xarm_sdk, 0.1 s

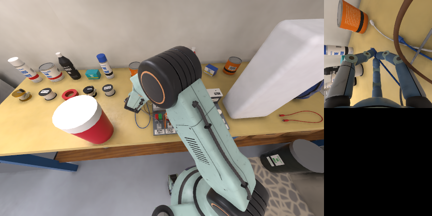R 578 337 67, 81 8 -57, -58 -1 -82, 7, tips 0 -19 148, 7 0 143, -9 0 143. Base. Head -5 55. Camera 41 204 639, 57 -5 -82, -9 -100 0
arm.set_servo_cartesian([578.1, 336.7, 66.6, -125.1, 2.3, -85.7])
arm.set_gripper_position(44)
arm.move_thumb(0.0, -18.7, 148.1)
arm.move_index(7.0, -0.3, 143.4)
arm.move_middle(-9.3, 0.4, 143.1)
base.move(0.0, 0.0, 0.0)
head.move(-4.9, 54.9)

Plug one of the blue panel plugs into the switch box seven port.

arm.set_servo_cartesian([576.2, 342.5, 118.0, -120.8, 6.9, -86.9])
arm.set_gripper_position(18)
arm.move_thumb(0.0, -16.6, 147.4)
arm.move_index(-5.6, -2.5, 136.3)
arm.move_middle(5.0, -1.9, 135.2)
